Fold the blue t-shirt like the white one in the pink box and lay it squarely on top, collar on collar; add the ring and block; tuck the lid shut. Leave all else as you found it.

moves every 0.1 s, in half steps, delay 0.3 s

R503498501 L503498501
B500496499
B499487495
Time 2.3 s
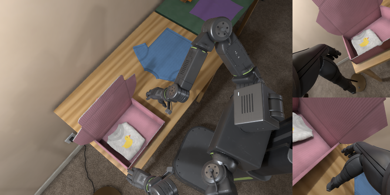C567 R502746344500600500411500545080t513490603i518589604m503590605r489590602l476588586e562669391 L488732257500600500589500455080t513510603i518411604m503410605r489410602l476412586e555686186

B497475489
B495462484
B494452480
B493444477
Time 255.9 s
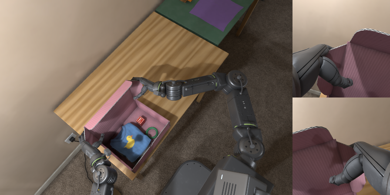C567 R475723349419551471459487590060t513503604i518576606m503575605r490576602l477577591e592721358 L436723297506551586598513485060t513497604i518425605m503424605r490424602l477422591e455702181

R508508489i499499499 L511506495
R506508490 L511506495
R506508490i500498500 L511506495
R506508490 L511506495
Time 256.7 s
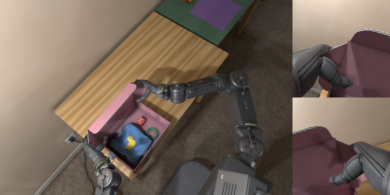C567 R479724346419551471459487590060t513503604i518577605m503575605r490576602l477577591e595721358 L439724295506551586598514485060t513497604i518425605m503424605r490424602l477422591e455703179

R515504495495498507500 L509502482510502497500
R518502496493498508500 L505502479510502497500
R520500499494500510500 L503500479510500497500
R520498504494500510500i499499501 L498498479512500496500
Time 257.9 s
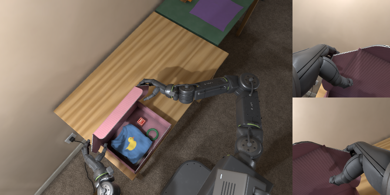C567 R487723349411532467461489592059t513503604i518575605m503575605r490576602l477577591e609725356 L439723286510532594598512486060t513497604i518425605m503424605r490424602l477422591e458711167

R518494518 L487494484
R508498507496500506500 L496498491506500499500
hold
hold
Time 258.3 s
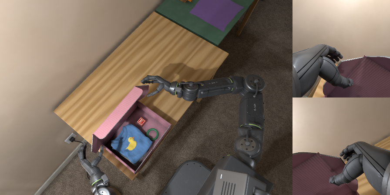C567 R491721353409520465462489592059t513503604i517575605m503575605r490576602l477577591e614726354 L435721283512520597598511485060t513497604i518425605m503424605r490424602l477422591e460715163

R502498499 L502498499
Ll501502501
Lt513493501i500492499m500497501r500499500
Lt537473495i502480495m500486500r499492499l499499500
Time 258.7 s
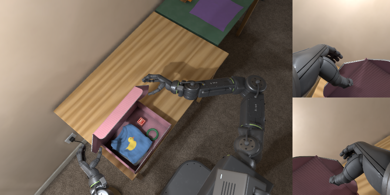C567 R492721354408518464462490592059t513503604i517575605m503575605r490576602l477577591e614726354 L435721282512518598598511486060t513497604i518425605m503424605r490424602l477422591e460715162

Lt546451481i503467486m500467495r498480497l496491496
Lt531438466i504467480m500460487r497465488l492480488
Lt498440462i503480486m500468485r497469485l491477483
Lt487461474i501491493m501483489r498481488l493484486
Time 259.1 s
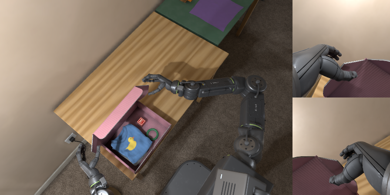C567 R492721354408518465462490592059t513503604i517575605m503575605r490576602l477577591e615726354 L435721282512518598598511486051t557463595i520398597m503400604r488409601l475419589e460715162

Li501495495m501492494r499490492
Lt495495497i500504502m500499499r499495495
Lt500501501i499523510m500516509r500506504l499498498
Lt501503503i498538507m500538511r502527511l502512506
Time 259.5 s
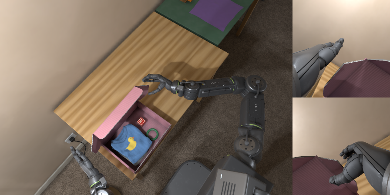C567 R492721354408518465462489592059t513503604i517575605m503575605r490576602l477577591e615726354 L435721282512518598598511486023t551414563i522383585m504375590r486383586l468401577e460715162

Lt505505503i498540499m500545502r503544507l505530506
Li499524495m500535494r503540498l506538500
Li499511497r501522495
Lt501502501i500504498m500507497r500508497
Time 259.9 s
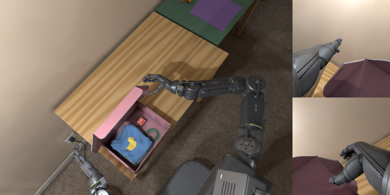C567 R492721354408518465462490592059t513503604i517575605m503575605r490576602l477577591e615726354 L435721282512518598598511486000t552417565i520425591m504418598r488418595l471423584e460715162

Lr500504498l500503498
Ri500501500 Lt500501501l500502498
Rt514508501i501508499m500504500r500501500
Rt536526496i502521494m500515500r499509499l499503499
Rt546547482i503530488m500532496r498522496l496510495
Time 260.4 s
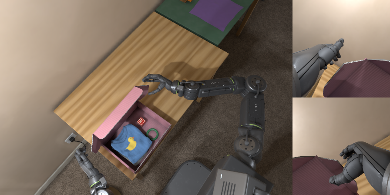C567 R492721354408518465462490592059t513503604i517575605m503575605r490576602l477577591e615726354 L435721282512518598598511486000t554420566i520432588m504429594r489433590l473441578e460715162

Rt531561467i504532482m501545483r497537486l492519488
Rt498562461m501536481r497532485l492521483
Rt488540473i502510491r498518489l494516487
Rt485519488i501505495m500504496r499508492
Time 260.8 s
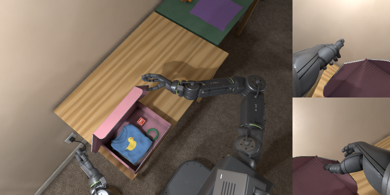C567 R492721354408518465462490592048t562547589i521607594m503609601r488599598l473586587e615726354 L435721282512518598598511486000t554420567i520432588m504429594r489434589l473442577e460715162

Rt493504498i500496502m500496503r499503496
Rt499499501i498477510m500481511r500494504l499501498
Rt502497503i497459507m500462511r502473512l502486508
Rt505495504i498461499m500455502r503457507l505469509
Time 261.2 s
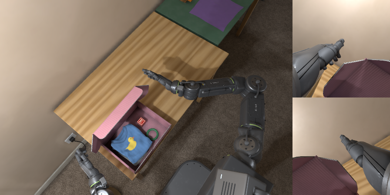C567 R492721354408518465462490592023t550586562i522618585m504626588r486619585l468601575e615726354 L435721282512518598598511486000t554420567i520432588m504429594r489434589l473442577e460715162

Rt505496503i499475493m500465494r503458498l505463501
Rt503497502r501476494l503474496
hold
Rr500496498l501495498
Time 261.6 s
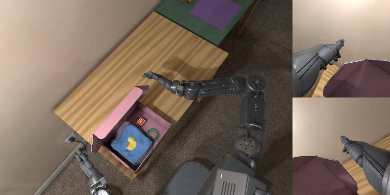C567 R492721354408518465462490592000t552583566i520574592m504581598r488583595l471578584e615726354 L435721282512518598598511486000t554420567i520432588m504429594r489434589l473442577e460715162

R498498501l501497498 L498498501
R483500511500504504500r500499499l500498498 L486500512504498500500
R465502520497506508500e462518508 L474502524511494499500e487532531
R456504524495508512500 L465504533513490498500e483546542
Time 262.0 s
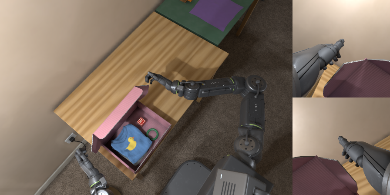C567 R492721354408518465462490592000t554581567i519568588m504571593r489566589l473559578e614726354 L435721282512518598598511486000t554420567i520432588m504429594r489434589l473442577e460715162

R454504525495508512500 L466504535514490497500e485550541
R461502520496508513500e451544500 L473502531513490498500e489548541
R467502514496510513500e453554495 L479502526514490497500e491548540
R472500507496510513500e457558490 L487502522513490498500e494546537
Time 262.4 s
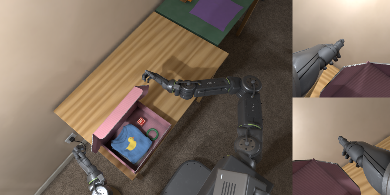C567 R484721358406512468467490594000t554581567i519568588m504571593r489566589l473558576e607730355 L429721288508512599599511491000t554420567i520432588m504429594r489434589l473442577e458722169

R477500503496510513500e462552487 L490500521513490500500e496542533
R483500497e470540488 L497500517509492500500e496532529
R486500494e476528492 L503500514e498524523
R488498490 L507498514e498520519
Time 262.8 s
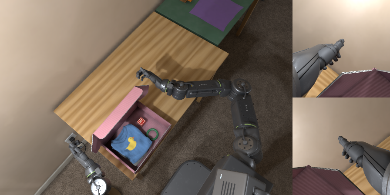C567 R479721360404503473473490596000t554581567i519568588m504571593r489566589l473558576e600739354 L426721293502504600599510497000t554420567i520432588m504429594r489434589l473442577e457729175

R487498488 L509498513e499518521
R489498487 L509498513e499516521
R492498488 L511498513e499512516
R496500487 L513500507e502516513
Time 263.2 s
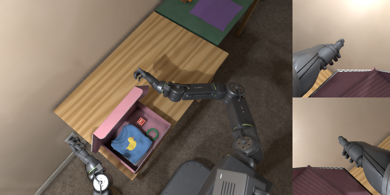C567 R476721359403501474474490596000t554581567i519568588m504571593r489566589l473558576e596743353 L426721295500502600599510499000t554420567i520432588m504429594r489434589l473442577e456733178

R500500487 L515498504e502516508
R504500485 L518498500e504518507
R505500484 L520500499e504516503
R504500482 L520500499e504516504
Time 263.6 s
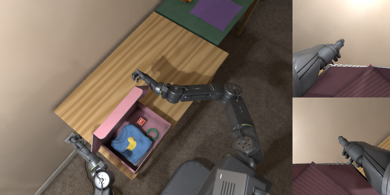C567 R475721357403501474474490596000t554581567i519568588m504571593r489566589l473558576e594744353 L428721297500502600599510499000t554420567i520432588m504429594r489434589l473442577e456736180

R504500482 L518500500e504518504
R503500483 L517500503e504518509
R502500481 L518500504e504518507
R502498481 L520500504e504518512
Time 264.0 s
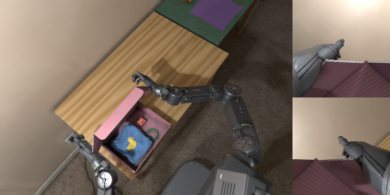C567 R475721355403501474474490596000t554581567i519568588m504571593r489566589l473558576e594744352 L431721297500502600599510499000t554420567i520432588m504429594r489434589l473442577e457739181

R499498480 L520500504e504520513
R499498480 L519498506e504520513
R497500481 L517498507e504518513
R500500487
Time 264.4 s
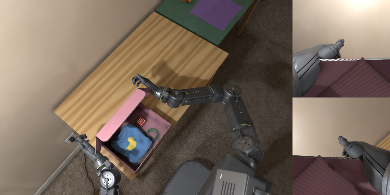C567 R475722352403501474474490596000t554581567i519568588m504571593r489566589l473558576e594745352 L434722298500502600599510499000t554420567i520432588m504429594r489434589l473442577e458742182

Rt500499500 Lt500499500
hold
L503498501
Lt501500500
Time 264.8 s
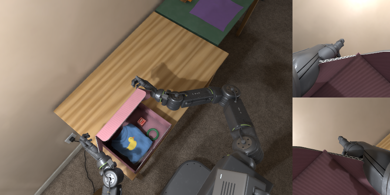C567 R475722349404502474474490596000t554581567i519568588m504571593r489566589l473558576e593746352 L436722299501502600599510499000t554420567i520432588m504429594r489434589l473442577e459744183

Rt499500500 L504498500t499499500
R502500495 L507500501t498499500
R500500491t501500501 L511500504t500501500e503514510
R500500487 L512500505t501501500e506520513
R498500487 L513500507e507522514
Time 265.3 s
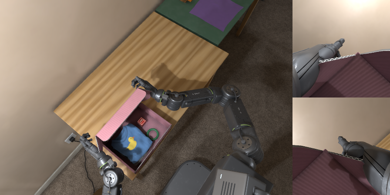C567 R475722349404502474474490596000t553580567i519568588m504571593r489566589l473558576e593746352 L436722299501502600599510499000t554419567i520432588m504429594r489434589l473442577e459744184

R497500486t499501500 L513500507t501501500
R497500486 L514500506
R497500486t500500499 L514500506
R497500486501502502500 L513500507501498502500
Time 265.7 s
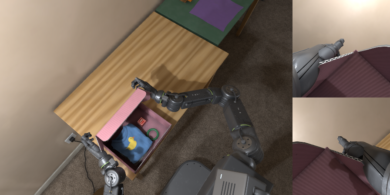C567 R474722347404502474474490596000t555580568i519568588m504571593r489566589l473558576e592746352 L438722300501502600599510499000t554420567i520432588m504429594r489434589l473442577e460747185

R496500484501504502500 L513500509
R496500484t500499500 L514500511503498501500
R496500484501504502500t499500500 L514500511503498501500
R495500485 L514500511t500500501
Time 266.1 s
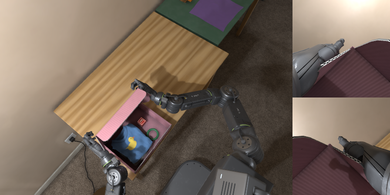C567 R474722345403501474474489596000t554580567i519568588m504571593r489566589l473558576e591748351 L440722301501502600599511499000t555420567i520432588m504429594r489434589l473442577e460748187

R496500488501502502500 L511500508501498502500
Rt499501500 Lt499500501
hold
Rt500500501
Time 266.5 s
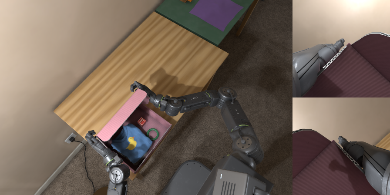C567 R473722343403500475476489596000t553581566i519568588m504571593r489566589l473558576e589749350 L442722303500500600599511500000t555420567i520432588m504429594r489434589l473442577e460750189

Rt501499501
L504502503t501501500
R500502496501504502500t501498501 L505504502501496502500
R501504493501506502500t501498502e489524487 L508506503501494502500e508520512
R502506490502508504500t502499502e487532484 L510506502502494504500e513528513
R504508489504508503500e488536481 L512508501502494504500e516532514
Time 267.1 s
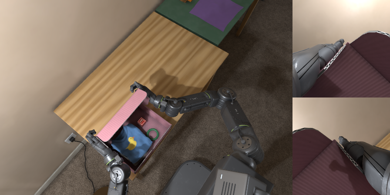C567 R473722343403500475476489596000t553581566i519568588m504571593r489566589l473558576e589750350 L442722303500500600599511500000t553419567i520432588m504429594r489434589l473442577e461750189

R505510488504506504500e494536479 L513510498503494505500
R507510487505506506500t501499501e496540475 L514512497505494506500t501501501
R511510486506504508500e500542473 L518512496507496510500
R513512485507504510500e501544470 L519514493507496510500e527540505
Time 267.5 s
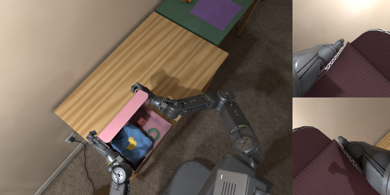C567 R474723342402498479480487597000t554580568i519568588m504571593r489566589l473558576e589755347 L443723302497499600599513503000t554419567i520432588m504429594r489434589l473442577e463755190

R513512485507504510500e503544470 L519512493507496510500e531546505
R513512485507504510500t500499500e504544467 L519512493507496510500e534546505
R513514485507504510500e505544464 L519514493507496510500e533542504
R513514485507504510500t500499500e506542463 L516514492507496510500e535542503
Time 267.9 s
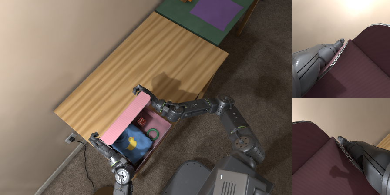C567 R477725340402494481482482597000t555580568i519568588m504571593r489566589l473558576e590762343 L446725300495494600598518506000t554420567i520432588m504429594r489434589l473442577e467760189

R513514485507502510500t501499500e506540463 L517514494507498510500e535540503
R513512485507502510500e507542461 L517514494507498510500e537540502
R511514486507502510500t501499500e505542457 L517516494507500510500e539540503
R512514487506502508500e505540457 L514516493506498508500e539538503
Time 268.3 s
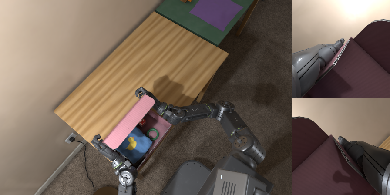C567 R480727338402489481484477596000t553580567i519568588m504571593r489566589l473558576e592768337 L448727298495489599597523508000t555420567i520432588m504429594r489434589l473442577e472767188

R506512490505502506500l500499500e502528468 L510512497505498506500
Re499516480
Lt499500501
Rt500500501 Ll499501499
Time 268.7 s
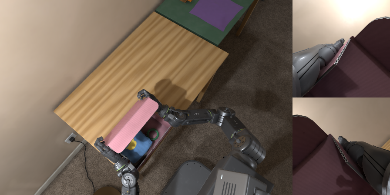C567 R482729336403485481485472595000t554580566i519568588m504571593r489566589l474559577e594774331 L450729296495485599596528509000t555420567i520432588m504429594r489434589l474442577e478773188

Rl499498499
Rl498498499
R502504495500500500500 L504506500500502500500l499502500
R504508494500498500500l498497499 L506508499498504501500e513512498
R507510492500496500500 L510510497498504501500e516516496
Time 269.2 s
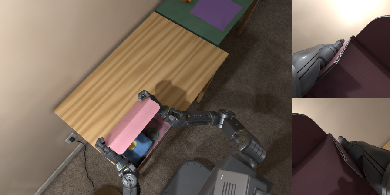C567 R482729336403485481486472595000t554580567i519568588m504571593r489566589l474559577e594774331 L451729296495484599596528509000t554420567i520432588m504429594r489434589l474442576e479773188

R509512491500496500500e511512486 L512510496499504503500l499502499e519516497
R511514490502494499500e513516480 L513512496499506503500e516512492
R511514490502494499500l498496498e515514481 L513512496499508503500e511506486
R512516487503488496500e524498499 L517514494496514502500
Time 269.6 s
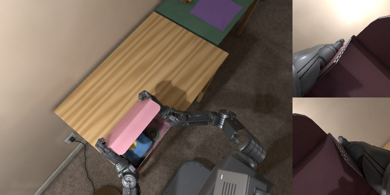C567 R483730335404484478483470594000t554580567i519568588m504571593r489566589l474559577e596775330 L452730295498485599595529506000t554420567i520432588m504429594r489434589l474441577e481775187

R513514485504480494500l498495498e531482518 L517514494492520502500l498503498e491486469
R513516482503474492500e536470531 L519516493490526503500t501501500l498504498e488480466
R513514480502474490500l497495498e533464535 L521514494490528503500e482474464
R511512481501476488500 L522510496489524501500l497503499e477466467
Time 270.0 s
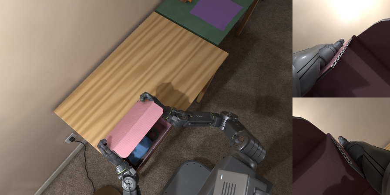C567 R485732333406486470476468591000t554581567i519568588m504571593r489566589l475559577e600775330 L454732294507487599595532497000t553419567i520432588m504429594r489434589l475441577e481774182

R512508483501478488500l497496498 L520508495490522498500e471462470
R510506484499480489500l497497499 L520506495489520496500l497502500e469458473
R511506486497480490500 L517504494489520496500e470456475
R509504487496480488500l497498500e515462526 L515502495489520496500l499501500
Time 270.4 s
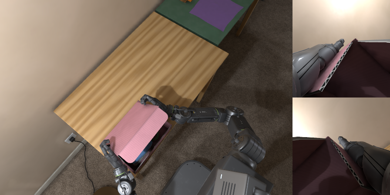C567 R487734330410492457461468586000t554580567i519568588m504571593r489566589l474557576e606768336 L457734293521492597593532482000t554420567i520432588m504429594r489434589l473444575e478769176

R508502489499482489500l498499500 L513502494489518496500l500500501
R505500493499488494500l498500501 L507500496492512497500
Rl499500501 L503500496t500499500l501499501
R503500496499498498500l499500501
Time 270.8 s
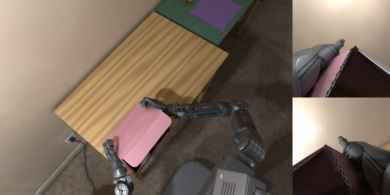C567 R489735327416497446449472581000t554580567i519568588m504571593r489566589l471555575e609761341 L461735292533498594591529469000t554420567i520432588m504429594r489434589l471445575e473761172

Rl500500501
hold
hold
L502500499t501501500l500499500
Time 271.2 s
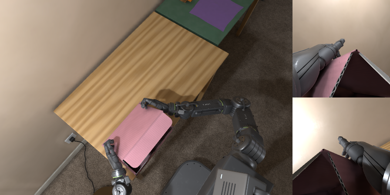C567 R489735327418500443445473579000t554580567i519568588m504571593r489566589l471556576e610759342 L461736292537500593590527465000t555420567i520432588m504429594r489434589l472443577e471759171

R502500499l500500499e499502494 Ll501499500e505502502
Rl501500499e499500489 Lt500500499e510500502
Re502498486 Lt499500500e514496502
Re500496482 Le517494503
Re501494479 Le521494503
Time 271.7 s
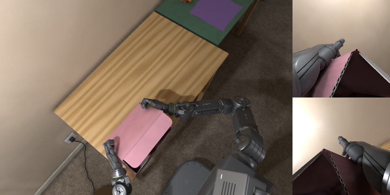C567 R489736327418500443445473579000t554580567i519568588m504571593r489566589l472557576e610759342 L461736292537500593590527465000t555420567i520432588m504429594r489434589l473443577e472759171

Re502490477 Le526492503
Rl499500500e502488472 Le529490504
R502502499e502488468 Le531488505
Re501486466 Le534488505
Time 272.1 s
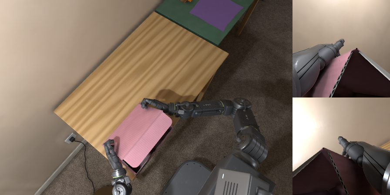C567 R489735327418500443445473579000t554580567i519568588m504571593r489566589l473557576e610758338 L461736292537500593590527465000t554420567i520432588m504429594r489434589l473443577e475758171

Re501484466 Le535486507
Re501482466 Le535484507
Re500482464 Le536484509
Re498480465 Le536482509
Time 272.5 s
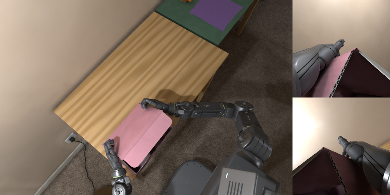C567 R489736327418499442445473579000t554580567i519568588m504571593r489566589l472557576e611755333 L461736292537500593590527465000t554420567i520432588m504429594r489434589l473442577e481755171

Rl500500501e497480463 Le536480509
Re497478463 Le537480511
R501498497l499499500e496476464 Le538478513
Re495476467 Le536478513
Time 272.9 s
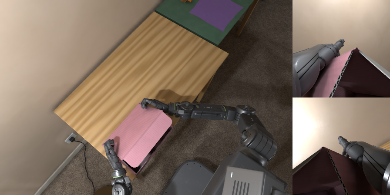C567 R489736327418499442445473579000t554580567i519568588m504571593r489566589l472557576e611751326 L461736292537500593590527465000t554420567i520432588m504429594r489434589l473442577e488752173

Re495478471 Le530478512
Re495480476 L502498499e523482511
R502498499e496484482 Le518484509
Re496486487 Le514488506
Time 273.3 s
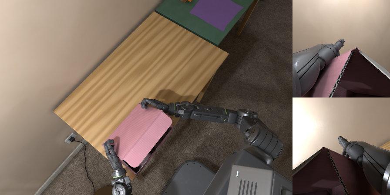C567 R489735327418499443445473579000t554580567i519568588m504571593r489566589l472557577e610747320 L461736292537500593590527465000t554420567i520432588m504429594r489434589l473442577e494748175

hold
hold
Rl499499499
hold
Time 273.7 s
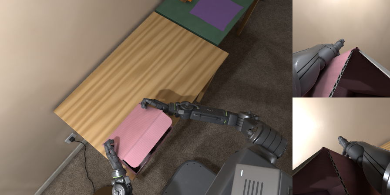C567 R489736327418500443445473579000t554580567i519568588m504571593r489566589l472557577e610745317 L461736292537500593590527465000t554420567i520432588m504429594r489434589l473442577e497746176

hold
L499490498496512509500l500500499
L497484499490522516500
Rl499499500 L495480498484528521500
L496482497482530522500
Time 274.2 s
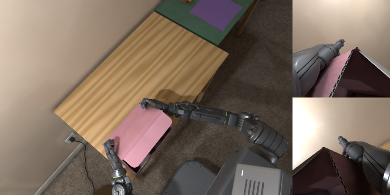C567 R489735327418500442445473579000t554580567i519568588m504571593r489566589l472557576e610745317 L461735292538501592589528463000t554420567i520432588m504429594r489434589l473442576e496745176

L497484499482530522500l500500501
Rl499500500 L497488499482532522500
L500492500482532522500
L504494498483532524500
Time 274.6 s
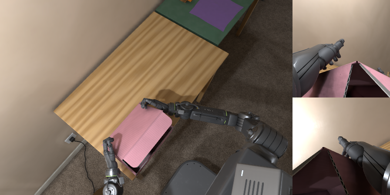C567 R489735327418500443445473579000t554580567i519568588m504571593r489566589l471557576e610745317 L461733292553516583576535445000t554420567i520432588m504429594r489434589l473442576e480734173

Rl498499500 L508494498485530523500
L513496498485530523500
L516496496482530522500
L521496496482530522500
